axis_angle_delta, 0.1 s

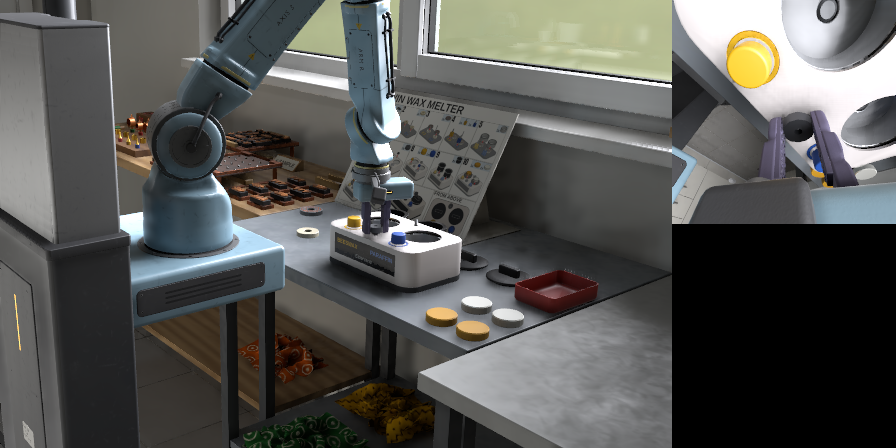R 394 -77 96, 0 1 -100, 94 -35 0, 24. Base. Camera -598 -1191 556, 61 74 -29, 78 -63 2

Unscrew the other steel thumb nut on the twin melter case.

position: -0.2 -0.7 0.1; rotation: -0.02 -0.01 1.00 30.4; gripper: 1.5
